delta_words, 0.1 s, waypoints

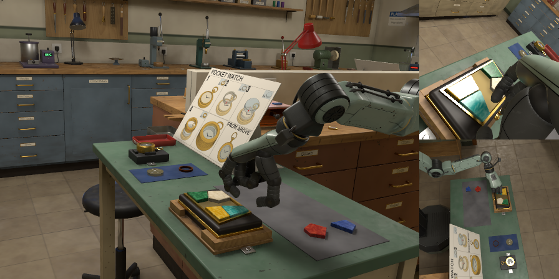R 98 335 791, 0 100 0, -75 -1 67, 26, tips 22 25 130, 22 88 131, 8 52 88, -13 49 78. Base. Camera 404, 1 26 97, 100 -6 0

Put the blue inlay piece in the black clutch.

R right 30 down 1 away 6 ccw 10 open 1t500500499i500500499m500500501r500499502 B501500501
